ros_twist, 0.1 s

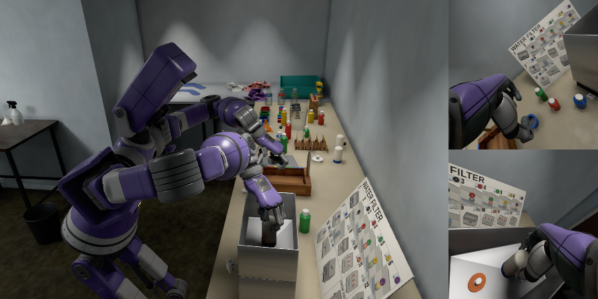R 495 -127 249, 0 1 -100, 69 -73 0, 35, tips 14 22 124, 24 72 125, 6 72 125, -10 43 56. L 496 201 235, 0 1 -100, -99 17 0, 23, tips 17 -20 106, 17 -73 108, 6 -44 74, -10 -40 66. Base. Camera 507 -847 818, -16 89 -43, 99 16 -4

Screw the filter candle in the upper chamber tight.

right_twist: {linear: {x: 0.003, y: 0.001, z: 0.001}, angular: {x: -0.01, y: 0.01, z: -2.07}}
right_gripper: {position: 0.019}
right_thumb: {thumb_x: 0.000, thumb_y: 0.000, thumb_z: 0.000}
right_index: {index_x: 0.000, index_y: 0.000, index_z: 0.000}
right_middle: {middle_x: 0.000, middle_y: 0.000, middle_z: 0.000}
right_ring: {ring_x: 0.000, ring_y: 0.000, ring_z: 0.000}
left_twist: {linear: {x: 0.000, y: 0.000, z: 0.000}, angular: {x: 0.00, y: 0.00, z: 0.00}}
left_gripper: {position: 0.024}
left_thumb: {thumb_x: 0.000, thumb_y: 0.000, thumb_z: 0.000}
left_index: {index_x: 0.000, index_y: 0.000, index_z: 0.000}
left_middle: {middle_x: 0.000, middle_y: 0.000, middle_z: 0.000}
left_ring: {ring_x: 0.000, ring_y: 0.000, ring_z: 0.000}
cmd_vel: {linear: {x: 0.000, y: 0.000}, angular: {z: 0.00}}
